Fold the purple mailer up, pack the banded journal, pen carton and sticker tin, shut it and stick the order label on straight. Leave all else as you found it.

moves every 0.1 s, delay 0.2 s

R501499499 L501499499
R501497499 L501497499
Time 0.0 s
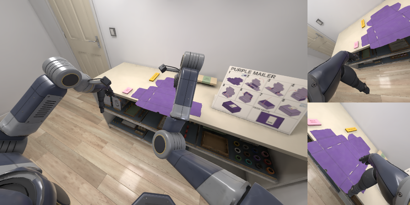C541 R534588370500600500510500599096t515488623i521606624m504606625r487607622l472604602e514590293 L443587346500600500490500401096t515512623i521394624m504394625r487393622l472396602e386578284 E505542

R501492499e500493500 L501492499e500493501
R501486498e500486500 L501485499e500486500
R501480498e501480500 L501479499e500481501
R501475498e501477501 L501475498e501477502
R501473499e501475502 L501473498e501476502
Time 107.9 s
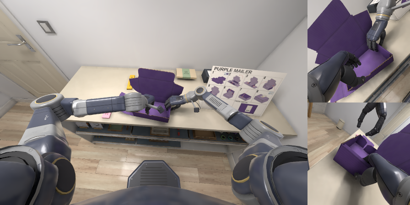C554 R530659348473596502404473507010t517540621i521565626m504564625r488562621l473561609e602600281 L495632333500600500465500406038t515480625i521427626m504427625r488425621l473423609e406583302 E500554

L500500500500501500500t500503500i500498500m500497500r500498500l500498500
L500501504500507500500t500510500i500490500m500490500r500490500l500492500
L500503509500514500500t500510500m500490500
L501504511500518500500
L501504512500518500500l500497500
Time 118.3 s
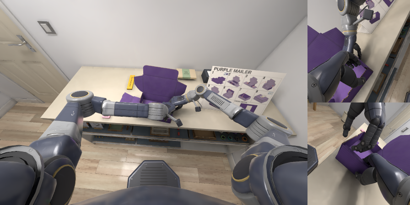C554 R536659347488599500401488507004t516543621i520563626m504562626r488560620l472560609e606595284 L524643326504600502441504419043t515483624i521428623m504423625r488423622l472421609e428588311 E500554

R500499500t501512495m501496498 Li501489504
Li501488504
Li502486504
Li502485503
Li502484503
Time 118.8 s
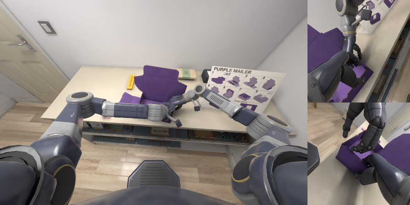C554 R536659347491600501401491507004t516543621i520563626m504561625r488560620l472560609e606593285 L524644327505600504441506419042t515483624i520429624m504423625r488423622l472421609e427589311 E500554

Li501484503
Li501484502
R499499500 L495518498
Rt502514494m500497499 L495510499i500485501e507494505
L495499501i499486501e506488507
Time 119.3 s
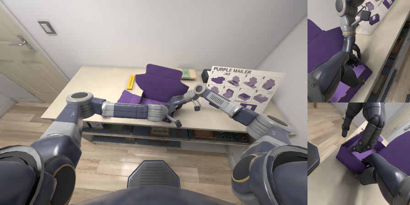C553 R536658347491600501401491507004t516542621i520563626m505561625r488560620l472560609e606593285 L525644326506600504441506420044t515483624i522425626m504423625r488423622l472421609e427589311 E500554

L495488501
R501499500500499499500 L488481503499502502500t500495500i499502499m500505500r500505500l500505500
R503499501500497499500 L472482506502506499500i499503498
R504499503500496500500 L457489510504508497500t500495500i500504499m500505500r500505500l500505500e447488480
R504499504500495500500 L450494513504509496500t500496500i500508499m500505500r500505500l500505500e442485472
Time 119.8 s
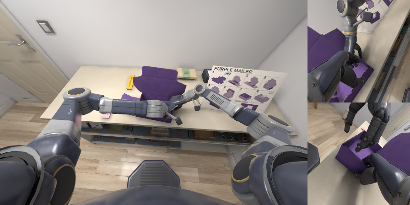C554 R535658346491600500401491507004t516544621i520563626m505562626r488561620l472560609e605593283 L521638325501600501440501420050t515483624i521412627m504424625r488424622l472422609e425583311 E500554

R505499505500495500500 L449496515504510495500t500497500i500512500m500505500r500504500e444480467
R506500505500495500500 L450496515504510495500t500497500i500512500l500503500
R505500504500495500500 L452497513504510496500t500501500i500505500m500501500
R504499504500496500500 L455498511504510495500t500494499m500502499
R504499503501496500500 L460499510504509495500t500498500i500505500m499500500
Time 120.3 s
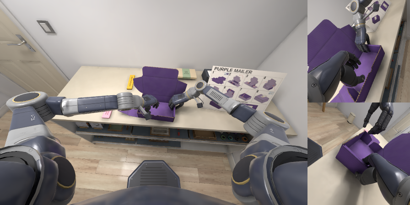C554 R539658349491600499400491498004t516544621i520563626m505562626r488560620l472560609e604592287 L496635334510599507427512432032t515476624i521426626m504432625r488431622l472429609e396574295 E500554

R503500501e497496506 L469499509503506496500t500495499i500504499m500502499
R502500501500498500500 L478499507502503497500t501489497i500508498m500503499e499473496
R502500501 L483499506502502497500t500499500i500502500m501500500e491508486
R501500500500499500500e498502502 L485500503502503497500t500494499i500504500m500501500e484534476
R501499500500499500500e496498503 L484500502502504497500t499507502i500498501m500497501e484543473
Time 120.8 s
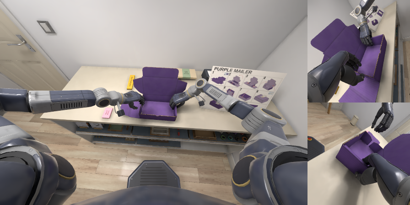C554 R541658351491600499401491492004t516544621i520563626m505562626r488560620l472560609e602591290 L477634340518598512420522443022t516470623i521433625m504434624r488432621l472430609e386553286 E500554

R501499500500498500500 L480500503502504497500e489548469
R502500501500498500500 L468502507503507494500e493561459
R503500502500497500500 L455504511505509491500e501565457
R503499503500497500500 L449504512507510490500e509554468
R503499502500497500500 L449505511507510489500e512538485
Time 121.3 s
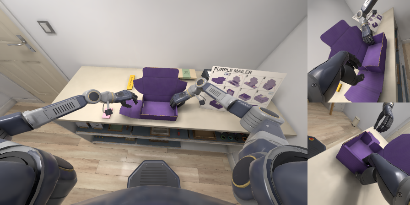C554 R541658352491600499401491489004t517544621i520563626m505562626r488560620l472560609e601591291 L465635343527595514418530451025t515473624i521433625m504433625r488432622l472430609e379577269 E500554

R503500502500497500500 L451508510506510489500e512525500
R502500501 L456513509505508491500e512516511
R502500501500499500500 L469527505503505495500e512513514
L482536501
L492525499500501501500
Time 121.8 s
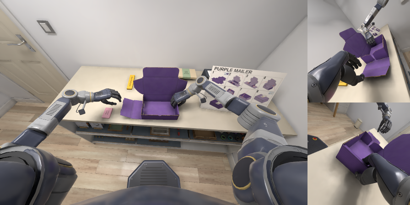C554 R543658354491600498402491484004t517544621i520563626m505562626r488560620l472560609e599590293 L439638350549585518420552469026t515474624i521433625m504432625r488432622l472430609e385597260 E500554

hold
Rt502513494
hold
hold
hold
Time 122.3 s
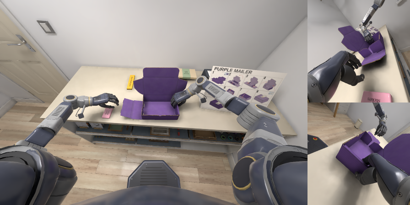C554 R543658354491600498402491484004t517544621i520563626m505562626r488560620l472560609e599590294 L434648350550585518420553471026t515474624i521433625m504432625r488432621l472430609e388601263 E500554

R501499498 L501499500
hold
hold
hold
Rt503516492i500485495m500495498 L504512500
Rt503521489i500482494m500494498r500499500l501499500 L507523500
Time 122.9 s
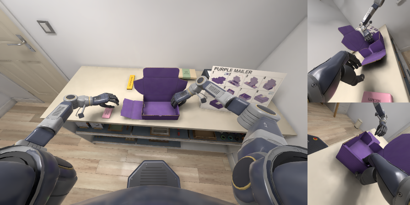C554 R543658353491600498402491484004t517544621i520564626m505562626r488560620l472560609e599590293 L434648351550585518420553471026t515474624i521433625m504432625r488432621l472430609e388600263 E500554

Rt503522488i500481494m500493498 L512521500500501500500
L514511500500501499500
Rt503522488i500480493r500498500 L515498499501500498500e502502501
L515486498502500496500t500504500i500496500m500496500r500496500l500496500e499500497
L516481498502500495500i500493501e500502496
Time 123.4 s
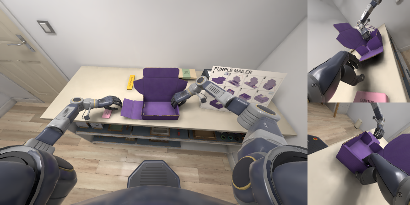C554 R543658353491600498402491484003t517545621i520564626m505561626r488560621l473560609e599590293 L438656351551584517420554472026t515474624i521433625m504432625r488432622l472430609e392605265 E500554

L516481498502500495500t500504500i500493501e501503496
L517482498502500495500t500505500i500491500m500495500r500496500l500496500e501503497
L519484499502500495500i500492500m500497500e502503499
L520485499501501496500t500505500i500491500m500495500r500495500l500495500
L522486499501502498500t500504500i500493500
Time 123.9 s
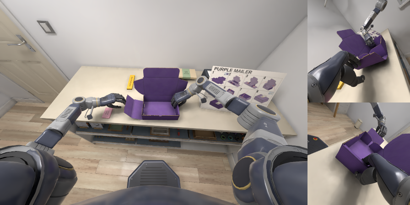C554 R544658354491600498402491484003t518544621i522563626m505561626r488559621l473560609e599590293 L447647351558579520425561474035t515478624i521428626m504428625r488427622l472425609e391605263 E500554

L523488501501503499500t500504500i501493500m500496500r500497500l500496500
L524489501500504500500t500504500i501493499m500496500r500496500l500496500
L525491502500505500500r500497500e502495515
L525493502500505500500t501504500i500494500m500496500r500496500l500496500e503495518
L525495502500506500500e506497519
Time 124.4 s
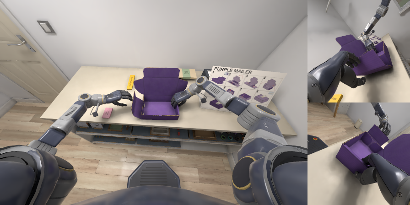C554 R543658354491600498402491484003t518544621i522563626m505561626r488559621l473560609e599590293 L459640351562577518427564478049t514484624i521418625m504422625r488422622l472419609e393606265 E500554

L526497503500507500500t500504500i500495500m500496500r500496500l501496500e510498522
L526500504501508500500t500504500e512497524
L525504504501508500500t500505500i500496500m500496500r500496500l500497500
Rr501498500 L524507503500509500500t500504500i499496500m500496500r500496500l500499500
L523508503500509501500t500504500r500496500l500497499
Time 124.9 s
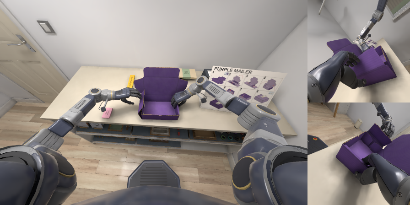C554 R543658353491600498402490484003t518544621i522563626m505561626r488559621l473560609e599590293 L473638353564577510425564488060t515490624i522412625m504416625r488416622l473413609e396604276 E500554

L519508504500509505500t500502500m500498500
L514508504500509509500t500499500i500502500m500500501r499500500l500499500
L510509502500509512500t500499500i500504500m500499500r500501500
L508510501501507515500t500496500i500506500m500503500r500504500l500505501e508480523
L507512500501504517500i500503501m500501500r500504500e504479518
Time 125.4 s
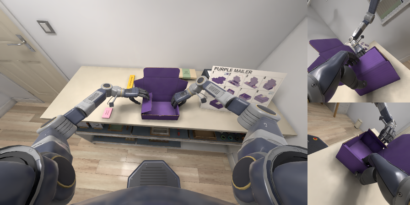C554 R543658353491600498402491484003t518544621i522563626m505561626r488558621l473560609e599590293 L484643355559581499419559501068t515494624i521409625m504414625r487412622l472410609e405601290 E500554

L506512499501501516500t500488500i500506501m500504500r500506500l500505500
Rt501523488r500497499 L503512499501500515500t501480498i500510500m500506500r500505500l500504499
L501512499501500513500t501488499i500507500m500504500
L500511499501500510500t500497500m500505500r500505500l500505500
L500511498501500508500i500503500
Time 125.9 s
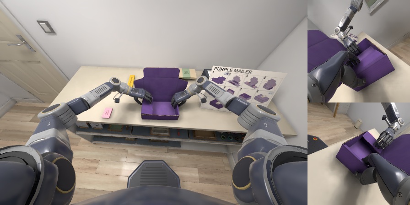C554 R543658353491600498402490484003t518544621i522563626m505561626r488558621l473560609e599590293 L486649355534594497406534508052t515484624i521417626m504417625r487418622l473417609e407592298 E500554

L499510498501500507500t500497500i500504500m500504500r500506500l500505500
L497508498501500506500t500496500m500504500r500505500l500504500
L496506499501500504500t500495499i500504499m500504500r500504500l500504500
L496505499500500503500t500496499i500504499m500504500r500504500l500503500
L495505498t500496500i500504500l500503500
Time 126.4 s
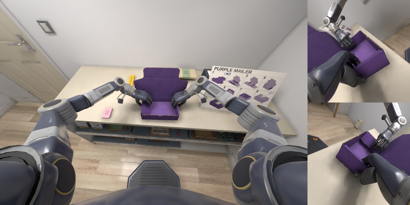C554 R543658353491600498402490484003t518544621i522563626m505561626r488558621l473560609e599590293 L485655355519598498402519508041t515479624i521422625m504423625r487425622l473423609e408589300 E500554

L495504498t500497500m500503500r500501500
L495505498500500501500t500497500i500503500m500503500r500501500l500503500
L495506498500500502500t500496499i500505499m500504499r500501500l500503500
L497504498t500495499i500505499m500504500l500503500
Lt500494499i500506500m500504500r500502500l500502500e501497502
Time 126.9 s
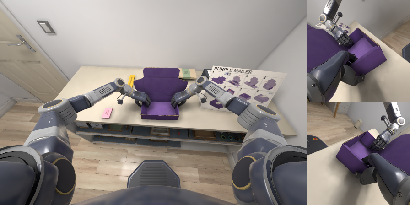C554 R543658353491600498402490484003t518544621i522563626m505561626r488558621l473560609e599590293 L482658355516599498402516508032t515474624i521426625m504427625r487428622l472428609e408589300 E500554

Lt500494499i500505500m500504500
Lt500494499i500506499m500505499r500502500l500502500
Lt501494499i500508499m500505499r500502499l500503500
Ri498479492 Lt501493498m500506499r500502499
Lt501492498i500509499l500502500
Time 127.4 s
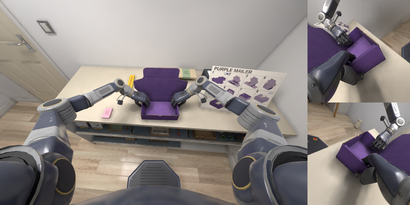C554 R543658353491600498402490484003t518544621i522563626m505561626r488558621l473560609e599590293 L482659355515599498401515508022t515467622i520429625m504430625r487430622l472431609e408588300 E500554

L498500499500500499500t501490497i500509498m500506499l500502500
L498500499500500498500t501489497i500510498m500506499l500502500
Rt501522488i500480493 L499501499500500497500t501488496i500511497m500507498r500501500l500502500
L499500499500500497500t501487496m501508498
L499500499500500498500t501486495i500512497l500502500
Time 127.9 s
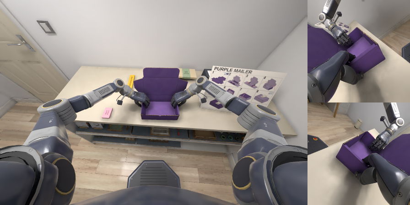C554 R543658353491600498402490483003t517544621i520563626m504561626r488558621l473560609e599590293 L482659355516599498402516508018t516465622i521432625m504432625r487432621l472435609e408589300 E500554

Lt501485495m501508498r500501500
Lt501484494i500513496
Lt502483493m500508497r500501500l501502500
Lt502482493i499514496m500509497r500502500
hold
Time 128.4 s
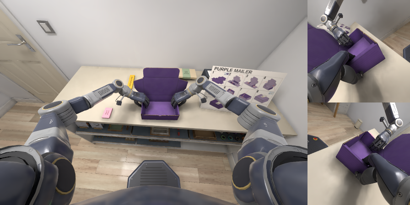C554 R543658353491600498402490484003t517544621i521563626m504561626r488558621l473560609e599590293 L482659354519598498402519508014t516463622i521434625m504434626r487433621l472436609e408590299 E500554

Lt502481493i499514496l500503499
Lt502479491i500515495m500509496r500502500
hold
R502499499 L498498499t502477490i500516495m500510496r500502500
R504499499 L496497499
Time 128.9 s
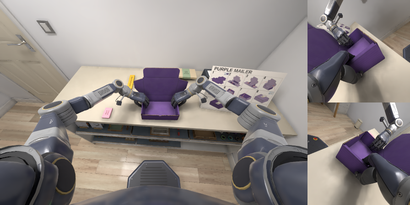C554 R543658353491600498402491484003t517544621i521563626m504561626r488558621l473560609e599590293 L482659354519598498402519508011t516462622i521435625m504436625r487435621l472437609e408590299 E500554

R505499499 L494497500i499517494r501503499
R506500498 L494497500i499517494m501511496r501504499
L494498500t502483492i499518494l501504499
hold
Rt501521489i499478492m500492497r500495498
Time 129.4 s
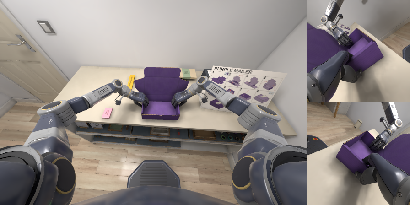C554 R544658353490599498402490483003t517545621i521564627m504562626r488559621l473560609e599590293 L481658354519598498402519509005t516456620i521436625m504436625r488436621l472436609e407590299 E500554

R504500500 L495500500
R500500500 L499501500
R497500499 L503502500
R497500499 L503501500
hold
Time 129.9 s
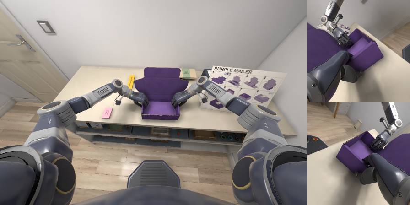C554 R544658353490599498402490483003t517545621i520564627m504562626r487559621l473560609e599590293 L481659354519598498402519509004t516457621i521437625m505438625r488437621l473437609e407590299 E500554

hold
Rt501517491i500485495m500495498r501497499 Lt502482493i499514495m500508497l500501500
R498499499t500506498i500495499m500498500r500499500 Lt502485494i499512496m500507497
Rt500499500i500501500m500501500r500501500l500501500 Lt501486495i499511496
Rt500498500i500502500m500502500r500502500l500502500 Lt501487495m500506497r500501500
Rt500498500i500503500m500504500r500504500l500504500 Lt501488495i499510496
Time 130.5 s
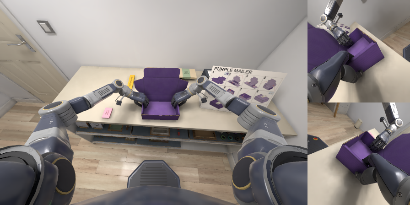C554 R544658353491600498402491484004t517543621i520563627m504561626r488558621l473560609e599590293 L481659355519598498402519508005t516459622i521439625m504439625r488438621l473438609e408590299 E500554

Rm500503500r500503500 Ll501501500
R499498498t500497500i500504500m500504500r500504500l500504500
R499494498t499483501i500509499m500510499r500510500l500511500 Lt501489496i500509497
R500487499t498477502m500510499r500510500l500511500
R500475499t498482502i501506499r500510500l499510500 Ll500501500
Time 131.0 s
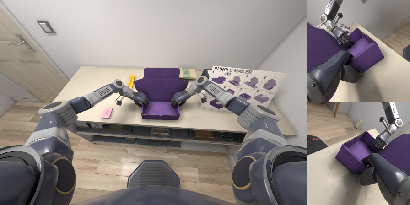C554 R543658353491600498402491484012t517539622i520567627m504565626r488562621l473564609e599590293 L482659354519598498402519508006t516460622i521438625m504439625r488438621l473438609e408591299 E500554

R500466499t499492501e508482501 Lm500505497
R499463498500502499500i501500500 Lt501490496
R498465496500504499500t500501500l500501500
R494473494500507500500 L500499499t501489496i499510496m500506497l500501500
R491482492500511499500m500499500
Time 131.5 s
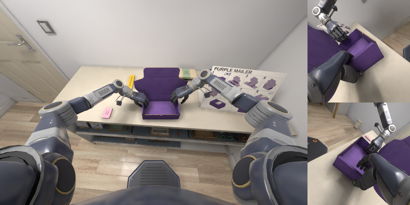C554 R543644353492600498402491485041t515519624i521575625m504575625r488574621l472576609e603584292 L482659354519598498402519508006t516459622i521438625m504439625r488439621l473439609e408591299 E500554

R488490490500514498500e511493491
R486494489499517498500e511493490
R486496488499518498500e510492491
R485496488500518499500
R485497488500517499500
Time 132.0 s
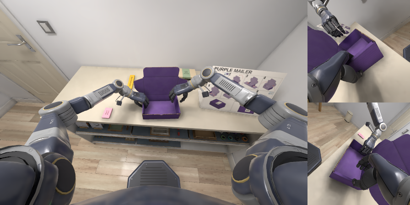C554 R538635349494600499400494507040t515519624i521575626m504574625r488575621l473576609e610579287 L482659355519598498402519508006t516459622i521438625m504439625r488439621l473439609e408591299 E500554

R485497488500517498500
R484497487500518498500
R482497488500518499500e500477506
R480497488499518499500
R478498488499518499500
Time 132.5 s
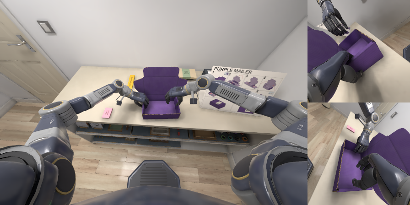C554 R530634343498600500408498540040t515519624i521575626m504574625r488575621l473576609e614572284 L482659355519598498402519508006t516459622i521438625m504439625r488439621l473439609e408591299 E500554

R475499488499518499500
R472500488500518500500 Lt500490497l500501500
R470500489500518500500
R468500489500518500500
R466501490500519500500
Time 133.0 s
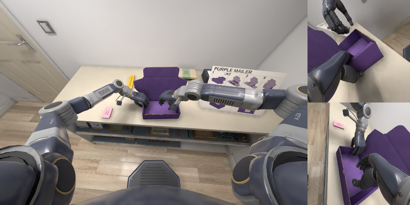C554 R517633337499600500426500568040t515519624i521574626m504574625r488575621l473576609e609564292 L482659355519598498402519508006t516459622i521438625m504439625r488439621l473439609e408591299 E500554

R465501490500519500500e463520526
R465501490500518500500e457515526
R465503490501517500500e454514523
R469509493501512500500
R475514495500506500500
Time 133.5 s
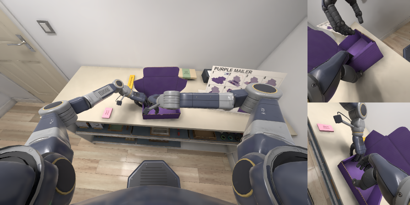C554 R499634332499600499454500589040t515519624i521575626m504574625r488575621l473576609e590574306 L482659355519598498402519508006t516459622i521438625m504439625r488439621l472440609e408590299 E500554

R486510497500503500500
hold
hold
hold
hold
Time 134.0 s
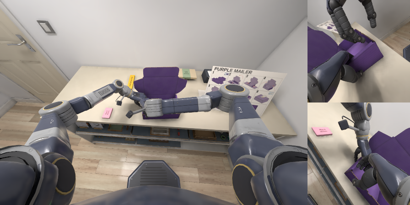C554 R488638330500600500465500594040t515519624i521575626m504574625r488575621l473576609e576580310 L482659355519598498402519508006t516459622i521438625m504439625r488439621l472440609e409591299 E500554

hold
R503503501500498500500t500497500i500502500m500503500r500503500l500503500 Ll500502500
R505507502500495500500
R504509501500496500500t500498500 L501499499500500502500
R503509500500498500500 L501499499501500503500
